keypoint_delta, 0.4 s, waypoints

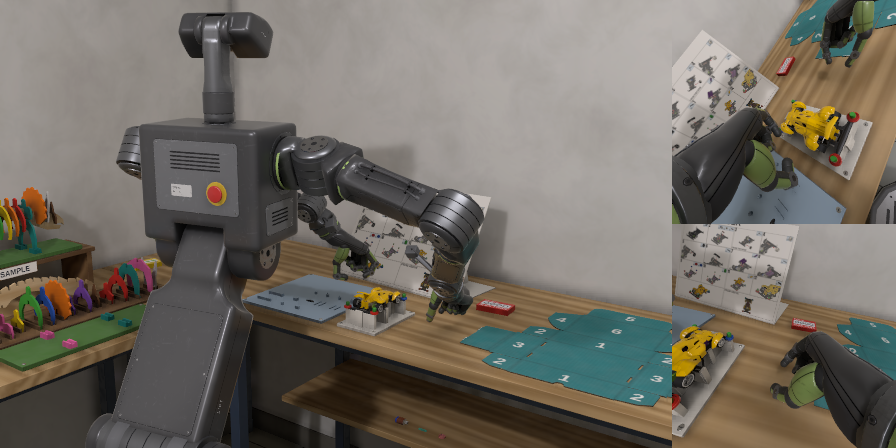R 232 617 1696, -28 85 44, 67 -15 73, 17, tips 15 24 124, 15 70 125, 7 44 74, -10 40 66, -21 39 60. L 42 578 1823, 1 100 1, -95 1 -32, 22, tips 17 -23 107, 16 -76 108, 6 -44 74, -10 -40 66, -21 -39 60. Base. Camera 664, 0 23 97, 100 0 0

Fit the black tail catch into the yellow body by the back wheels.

R500500500t500500500i500500500m500499499r500500500l500500499 L476513519513499488487499514t500500500i501506499m500501500r500500500l500499500 B500500500
